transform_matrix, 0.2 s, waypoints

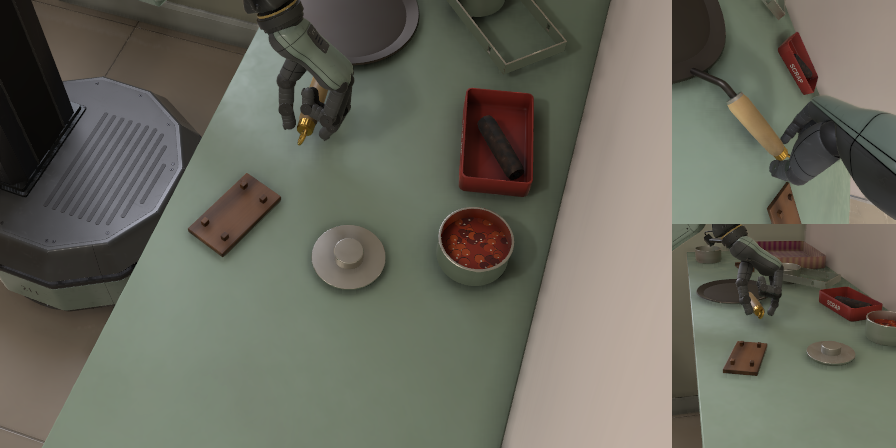R 671 -180 52, -7 -44 -90, 98 13 -14, 20, tips 20 29 149, 20 84 150, 8 53 85, -13 48 78. Camera 1009 -949 1122, -19 49 -85, 93 36 0
matrix: -0.174 0.982 -0.071 0.671 0.891 0.127 -0.437 -0.180 -0.420 -0.139 -0.897 0.052; gripper: 0.020; thumb: 0.020 0.029 0.149; index: 0.020 0.084 0.150; middle: 0.008 0.053 0.085; ring: -0.013 0.048 0.078

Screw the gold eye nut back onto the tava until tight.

matrix: -0.118 0.992 0.048 0.669 0.898 0.128 -0.422 -0.180 -0.425 -0.007 -0.905 0.051; index: 0.020 0.083 0.150; middle: 0.008 0.053 0.088; ring: -0.013 0.049 0.079
